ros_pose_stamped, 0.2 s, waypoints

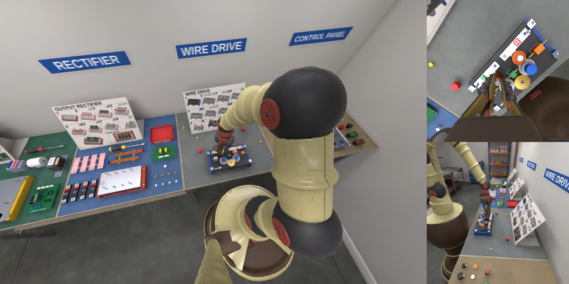R 407 31 954, 0 0 -100, -71 -70 0, 13. Base. Camera 41 177 1730, 50 -12 -86, -23 -97 0
pose: {position: {x: 0.4074, y: 0.0311, z: 0.9543}, orientation: {x: -0.922, y: 0.387, z: -0.001, w: 0.001}}
gripper: {position: 0.0126}
base: {forward: 0.0000, left: 0.0000, turn_left: 0.000}

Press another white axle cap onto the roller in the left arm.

pose: {position: {x: 0.4071, y: 0.0314, z: 0.9509}, orientation: {x: -0.922, y: 0.387, z: -0.001, w: 0.001}}
gripper: {position: 0.0065}
base: {forward: 0.0001, left: 0.0000, turn_left: 0.000}
